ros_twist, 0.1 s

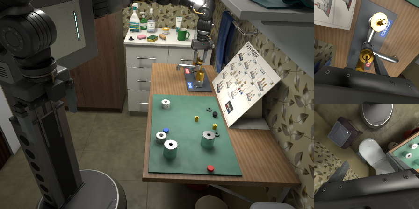R 350 -260 1210, 0 0 -100, 0 100 0, 110. L 428 700 1009, 0 0 -100, -84 -54 0, 41. Base. Camera 740 -531 1561, -34 74 -58, 90 44 4

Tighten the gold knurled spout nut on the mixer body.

right_twist: {linear: {x: 0.000, y: 0.000, z: 0.000}, angular: {x: 0.00, y: 0.00, z: 0.00}}
right_gripper: {position: 0.110}
left_twist: {linear: {x: 0.000, y: 0.000, z: 0.000}, angular: {x: 0.00, y: 0.00, z: 0.00}}
left_gripper: {position: 0.054}
cmd_vel: {linear: {x: 0.000, y: 0.000}, angular: {z: 0.00}}
